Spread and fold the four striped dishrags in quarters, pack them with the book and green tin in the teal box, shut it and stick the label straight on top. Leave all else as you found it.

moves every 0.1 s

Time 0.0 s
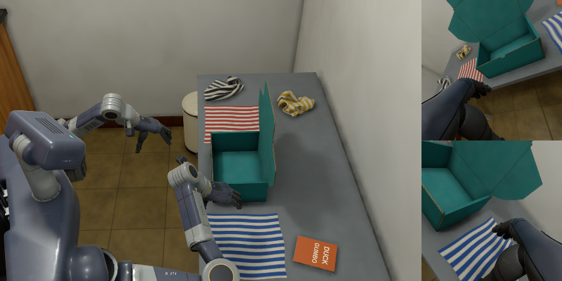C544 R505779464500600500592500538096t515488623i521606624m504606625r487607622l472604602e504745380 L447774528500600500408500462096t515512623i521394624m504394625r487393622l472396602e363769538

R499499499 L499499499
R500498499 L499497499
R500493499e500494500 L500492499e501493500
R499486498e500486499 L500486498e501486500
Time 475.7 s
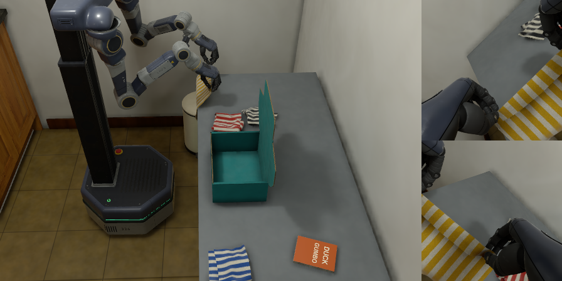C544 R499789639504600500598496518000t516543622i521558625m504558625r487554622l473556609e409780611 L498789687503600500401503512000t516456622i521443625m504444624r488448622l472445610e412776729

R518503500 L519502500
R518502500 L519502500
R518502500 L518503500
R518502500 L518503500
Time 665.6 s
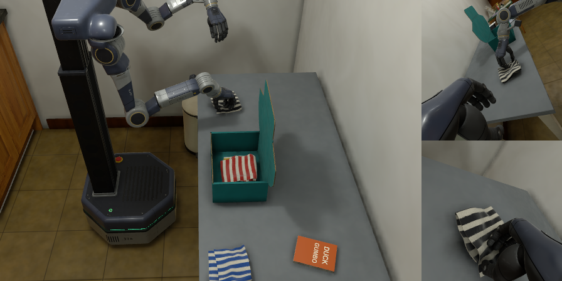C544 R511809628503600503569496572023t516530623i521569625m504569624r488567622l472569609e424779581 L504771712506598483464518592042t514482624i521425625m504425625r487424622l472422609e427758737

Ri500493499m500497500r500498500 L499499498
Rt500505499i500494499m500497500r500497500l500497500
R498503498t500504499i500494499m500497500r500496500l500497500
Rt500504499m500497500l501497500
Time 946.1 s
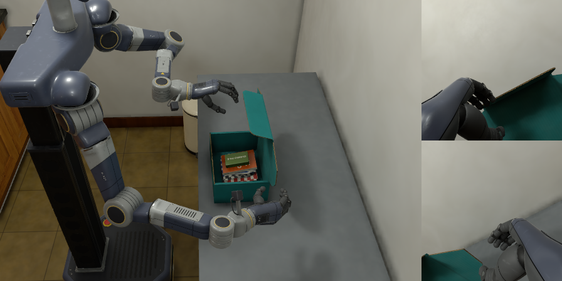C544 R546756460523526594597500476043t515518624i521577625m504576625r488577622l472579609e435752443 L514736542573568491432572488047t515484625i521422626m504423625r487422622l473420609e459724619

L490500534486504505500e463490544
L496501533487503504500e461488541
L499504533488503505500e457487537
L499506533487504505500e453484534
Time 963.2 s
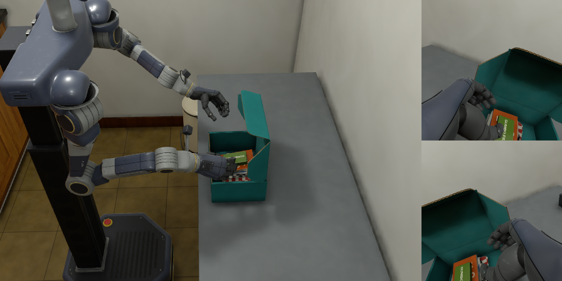C544 R510762501535558573590500457036t515521624i521572626m504573625r488573621l472575609e396762480 L507762557543558431415501448036t515479624i521428626m504428625r488427621l473425609e412734638

R495505499499499500500 L495504499501501501500e500497503
R496503499 L496503499e502496503
R497502499 L497503500e500498501
R498501499
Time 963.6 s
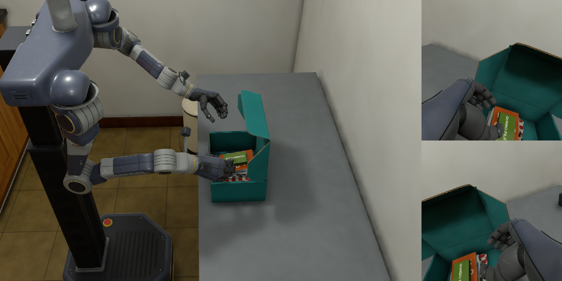C544 R509763500535558573590499457036t515521624i521572626m504573625r488573621l472575609e394761481 L506764557542559431414500449036t515479624i521428626m504428625r488427621l473425609e412733639

hold
R499500499 L499499499
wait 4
L499499498
hold
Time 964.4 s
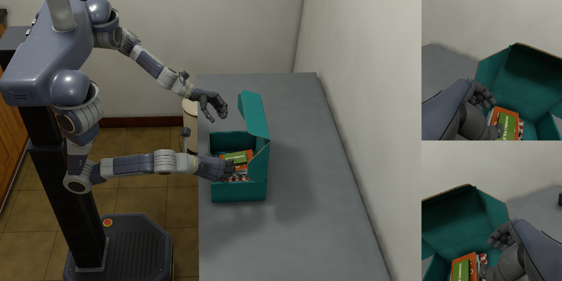C544 R509763500535558573590499457036t515521624i521572626m504573625r488573621l472575609e394761481 L506764557542559431414500449036t515479624i521428626m504428625r488427621l473425609e412733639

hold
R499499499i500501500l500501500 L499499500
R499499495500499500500 L499499504500501500500
R499498490i500501500m500501500r500501500 L499498509t500501500i500499500m500499500r500499500l500499500
R499497485501498500500 L499497515499501500500
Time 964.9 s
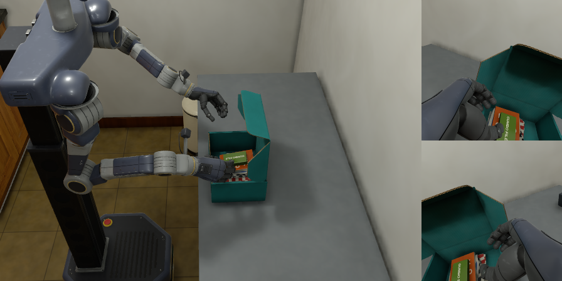C544 R509763498534559574591500458037t515521624i521573626m504573625r488573621l472575609e394761481 L506763559541559430414500449037t515479624i521427626m504427625r488427621l473425609e411731640

R499497481501497500500t500498501i500501500m500501500r500501500l500501500 L498497519499503499500t500502500i500498500m500498500r500499500l500498500
R500497477502496500500m500501500r500501500 L499496523499504499500r500499500
R500495475503495500500t500498500i500502500m500502500r500502500l500502500 L500495525498505500500t500502500i500498500m500498500r500498500l500498500
R500494474503494500500 L501494526497506500500
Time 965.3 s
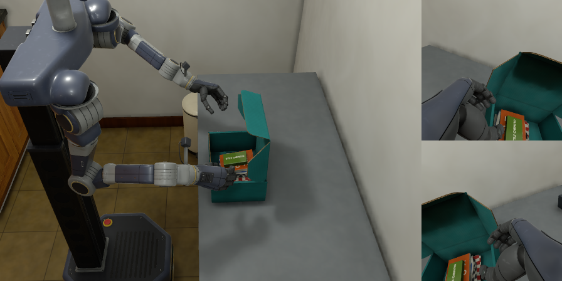C544 R509761489530556577593501464040t515519625i521574626m504575625r488575621l472576609e400762479 L506762569537557427411499454040t515481624i521425626m504425625r488425621l473423609e407721647

R501494474503493500500t500498500i500502500m500502500r500502500l500502500 L502493526496507499500t500502500i500498500m500498500r500498500l500498500
R501493477504492500500 L502492524496508499500i500499500
R502492480504491500500t500498500i500502500m500502500r500502500l500503500 L503492520496509499500t500503500i500498500m500498500r500498500l500498500
R507492482505489499500 L508491517495511499500t500502500
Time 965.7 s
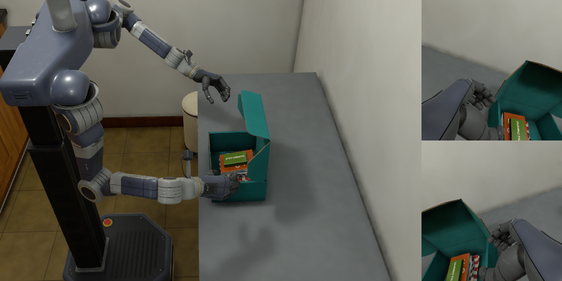C544 R510758479520552583597502475044t515517625i521576626m504577625r487577621l472579609e409763473 L507759579528552419406498466044t515483624i521424626m504423625r488423621l473421610e407705652

R514491483506488499500t500497500i500503500m500502500r500503500l500503500 L515490516494512499500t500503500i500497500m500498500r500497500l500498500
R523490486506487500500r500502500e537493464 L523490514494513498500i500498500e531480500
R530490488506486500500t500497500i500503500m500503500r500503500l501502500 L528490512493514498500t500503500i500497500m500497500r500497500l500497500e537489496
R531492491507486500500 L529490509493515499500e542496492
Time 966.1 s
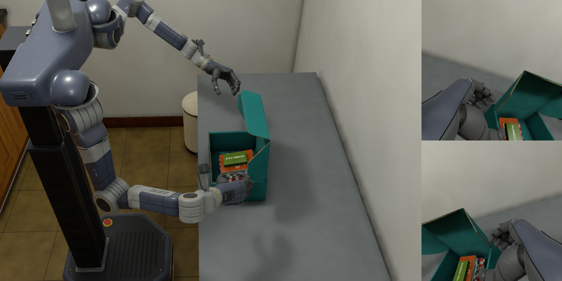C544 R519754473502544590600503496050t514514624i521579626m504579625r487580621l472582609e426760458 L516754585512543411401497485050t515486624i521421626m504421625r487420621l473418610e421695652

R531493495507487500500i500502500r500502500l500502500 L529492505493514498500r500498500e541500489
R531496500506487499500t501499500 L528495501494513498500e542507485
R531497504506487499500t501498500i500501500m500501500r500501500 L528496498494513499500t500501500i500499500m500499500r500499500l500499500
R532498508506488500500l500501500 L529497495494512499500
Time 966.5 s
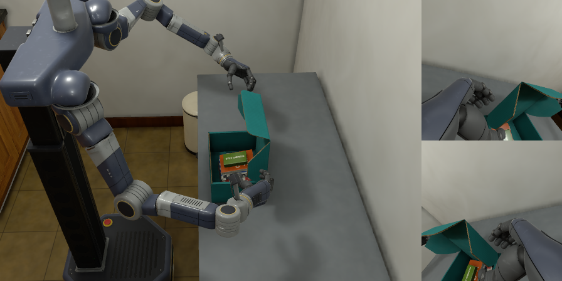C544 R532751473483534592598501518053t515513624i521581626m504581625r487582621l472584609e445749448 L529751586493534406400498507053t514487624i521419626m504419625r487418621l473417610e440697646

R532499511505489500500t500498500i500502500m500502500r500501500 L528498492494511498500t501502500i500498500m500498500r500499500l500498500
R528500513504491500500r500501500l500501500 L525498490495510498500
R523500515504493500500r500501500 L520499488496508499500r500499500
R512500516503496500500r500501500 L512499486498505500500t500501500r500499500
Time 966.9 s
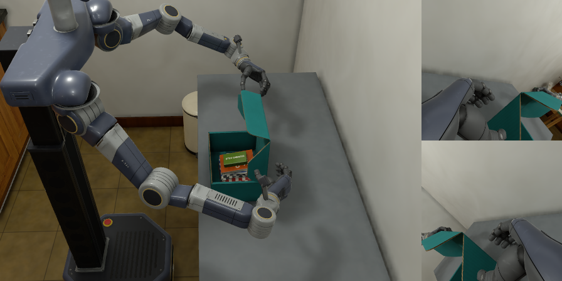C544 R545751479469527591594499533056t515511624i521583626m504583625r487583621l472585609e464733447 L540751582478527406403501523056t515489624i521418626m504417625r487417621l473415610e457705632

R503499517501498500500 L505499485499502500500
R498499517 L501497485
R497499517 L499498483
R497500514 L499499485
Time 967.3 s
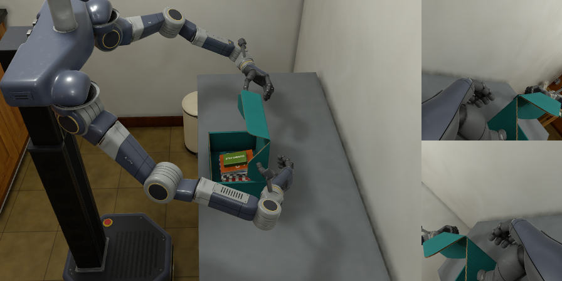C544 R546751486467527591594499535057t515511624i521583626m504583625r487583621l472585609e465734450 L542751575476526406403502525057t515489624i521417626m504417625r487417621l473415610e459706629

R498500510 L500500489
R499500506 L500499494
hold
L498499500
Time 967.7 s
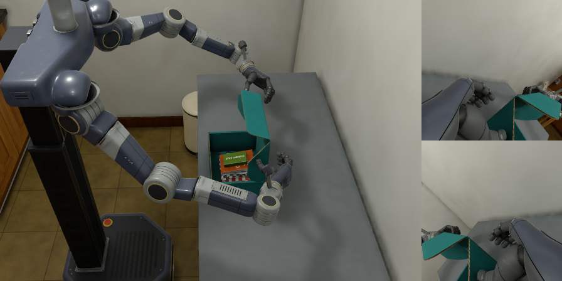C544 R546751489467526591594499535057t515511624i521583626m504583625r487583621l472585609e464735452 L542751572476526406403502525057t515489624i521417626m504417625r487417621l473415610e460705629

hold
hold
hold
R498499500
R498499501 L498499498
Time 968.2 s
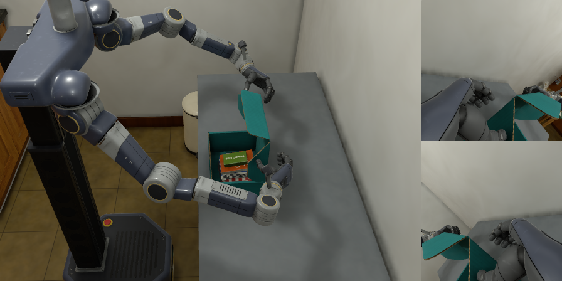C544 R546751489467526591594499534057t515511624i521583626m504583625r487583621l472585609e464735452 L542751572477526406403502525057t515489624i521417626m504417625r487417621l473415610e460705629

R497499502 L498499497
R497499503 L498499496
R497499503 L498499495
R496498504500501499500 L497499495
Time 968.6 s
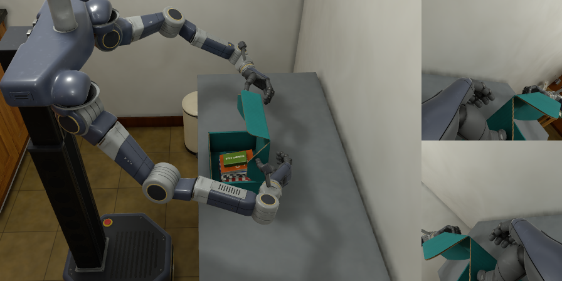C544 R546751490467526591594499534057t515511624i521583626m504583625r487583621l472585609e463736452 L542751570476526406403502525057t515489624i521417626m504417625r487417621l473415610e459705629

R495499505 L497499495
R495499505 L496499494
R496499505 L496499494
R496499505 L497499495
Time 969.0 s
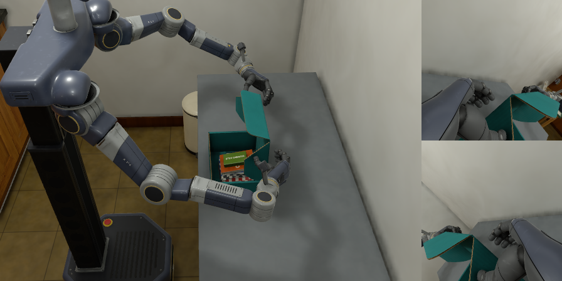C544 R545751492468527591594498534057t515511624i521583626m504583625r487583621l472585609e461739453 L541751568477526406403502525057t515489624i521417626m504417625r487417621l473415610e459705630

R496499505 L497499495
R495499505 L496499495
R495499505 L496499494
R495499504 L496499494
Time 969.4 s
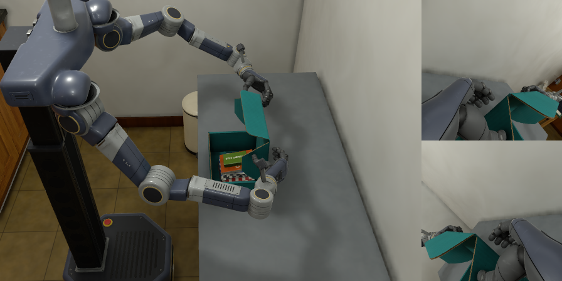C544 R543751495468527591594498534057t514511624i521583626m504583625r487583621l472585609e459741454 L540751566477526406403502525058t515490624i521417626m504417625r487417621l473415610e458705631

R496499504 L496499494
R496500505 L496499494
R497500506 L497500494
R497499506t501500500 L498499494
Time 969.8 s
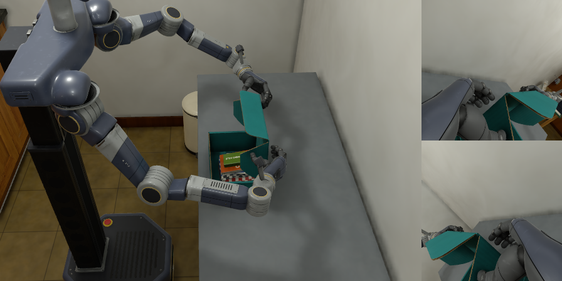C544 R542751497468527591594498534057t515511624i521583626m504583625r487583621l472585609e458742455 L539751564477526406403502525057t514490624i521417626m504417625r487417621l473415610e458705631

R497499505 L498499493t501499500
R498499506 L498499493
R498499506 L498499493
R497500506 L498499494t502499500
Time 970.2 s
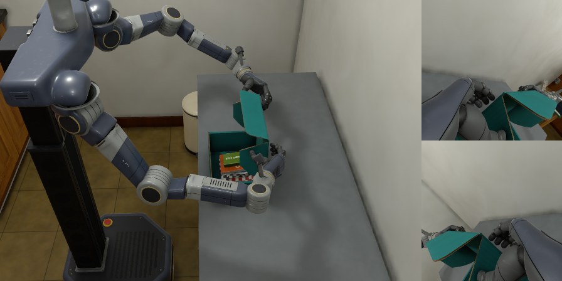C544 R542750499468527591594498534057t514510624i521583626m504583625r487583621l472585609e457743456 L539751561476526406403502525057t514490624i521417626m504417625r487417621l473415610e458705631

R497500505t502500500 L498499494
R496499505 L498499494
R495499503501500499500 L496500496500500499500
R494500501501500498500 L494500498500500497500
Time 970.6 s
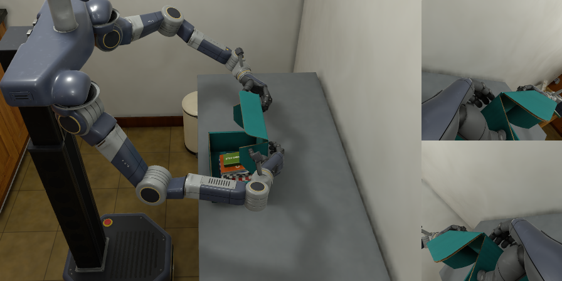C544 R541751501468527591594498534057t515511624i521583626m504583625r487583621l472585609e456745457 L538751559476526407403502525057t515489624i521417626m504417625r487417621l473415610e458705631

R493500500500500496500 L493500499500499496500
R493500500500500495500 L493500499500499496500
R493500499500500496500 L493500499501500495500
R493500499500500496500 L493500499501500495500
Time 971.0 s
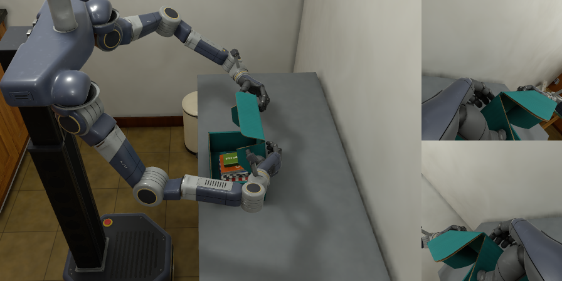C544 R539751501469528591594492534057t515511624i521583626m504583625r487583621l472585609e454747457 L536751559479528407403509525057t515489624i521417626m504417625r487417621l473415610e455707633

R493501500501500495500 L493501499500500496500
R493501500501501495500 L493501499500500496500e498502501
R493501500500501496500 L493501499500500495500t501500501
R493501500500500496500 L493501499500500495500
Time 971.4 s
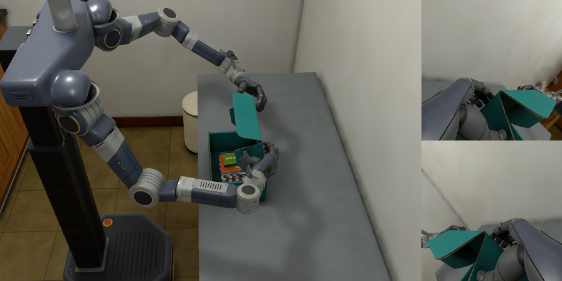C544 R536752501472530591593485533057t516511624i521583626m504583625r487583621l472585609e451749458 L533752559480530407404515525057t516489624i521417626m504417625r487417621l473415610e453708634

R493501500500500495500t500500501 L493500499500500496500
R493501500501500495500 L493500499501500496500
R493501500501500496500t499500500 L493501498501500496500
R493501500500500496500e495502498 L493502498500500496500
